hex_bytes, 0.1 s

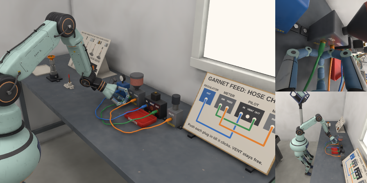R -57 654 1304, 84 54 0, 28 -44 -85, 4, tips 0 -16 134, 6 5 130, -6 3 131. Base. Camera 1533, 0 42 91, 100 0 0

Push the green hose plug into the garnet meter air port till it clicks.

7F98037FC800800800FFF8007F380C81280780D7F0807812800800800
